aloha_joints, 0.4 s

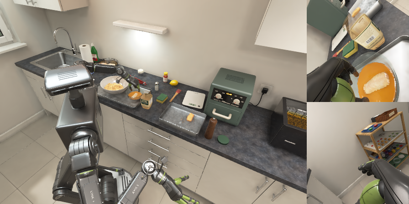R joints 9 60 -20 128 -8 -89 152, 487 -419 110, 90 -4 -43, -4 -100 0, 96, tips 15 -12 123, 21 106 124, 4 106 126, -13 107 121, -27 101 104. L joints 73 108 -82 114 99 -41 -32, 362 483 75, 12 17 -98, -86 51 -2, 34, tips 15 -13 125, 15 -80 125, 6 -44 74, -10 -40 66, -21 -39 59. Torso joints 445. Base. Camera 231 -704 911, 19 75 -63, 97 -24 1
[1.271, 1.880, -1.438, 1.992, 1.736, -0.714, -0.562, 0.36, 0.015, -0.013, 0.125, 0.015, -0.080, 0.125, 0.006, -0.044, 0.074, -0.010, -0.040, 0.066, -0.021, -0.039, 0.059, 0.159, 1.050, -0.345, 2.233, -0.144, -1.557, 2.656, 1.00, 0.015, -0.012, 0.123, 0.021, 0.106, 0.124, 0.004, 0.106, 0.126, -0.013, 0.107, 0.121, -0.027, 0.101, 0.104, 0.445, 0.000, 0.000, 0.000]

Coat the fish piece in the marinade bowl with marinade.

[1.262, 1.935, -1.502, 2.113, 1.743, -0.652, -0.634, 0.29, 0.015, -0.015, 0.125, 0.015, -0.078, 0.125, 0.006, -0.044, 0.075, -0.010, -0.040, 0.066, -0.021, -0.039, 0.060, 0.161, 1.050, -0.346, 2.233, -0.144, -1.558, 2.654, 1.00, 0.015, -0.013, 0.123, 0.021, 0.106, 0.124, 0.004, 0.106, 0.125, -0.013, 0.106, 0.122, -0.028, 0.104, 0.102, 0.445, 0.000, 0.000, 0.000]
